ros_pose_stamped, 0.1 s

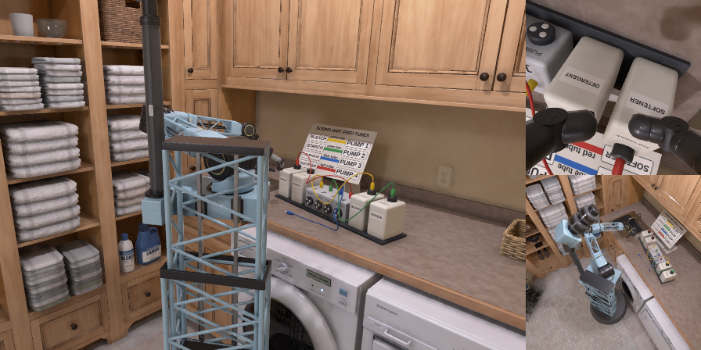R 776 -61 1147, 33 -55 -77, 57 76 -30, 26, tips 0 -26 158, 30 125 157, 0 23 160, -30 125 157. Base. Camera -1172 -322 1669, 95 16 -27, 18 -98 2
pose: {position: {x: 0.7757, y: -0.0610, z: 1.1469}, orientation: {x: 0.253, y: 0.906, z: -0.234, w: 0.245}}
gripper: {position: 0.0257}
thumb: {thumb_x: 0.0000, thumb_y: -0.0258, thumb_z: 0.1577}
index: {index_x: 0.0303, index_y: 0.1247, index_z: 0.1571}
middle: {middle_x: 0.0000, middle_y: 0.0232, middle_z: 0.1600}
ring: {ring_x: -0.0303, ring_y: 0.1248, ring_z: 0.1568}
base: {forward: 0.0000, left: 0.0000, turn_left: 0.000}

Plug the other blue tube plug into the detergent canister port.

pose: {position: {x: 0.7401, y: -0.0604, z: 1.1261}, orientation: {x: 0.176, y: 0.946, z: -0.194, w: 0.188}}
gripper: {position: 0.0260}
thumb: {thumb_x: 0.0000, thumb_y: -0.0259, thumb_z: 0.1574}
index: {index_x: 0.0303, index_y: 0.1245, index_z: 0.1575}
middle: {middle_x: 0.0000, middle_y: 0.0231, middle_z: 0.1601}
ring: {ring_x: -0.0303, ring_y: 0.1249, ring_z: 0.1568}
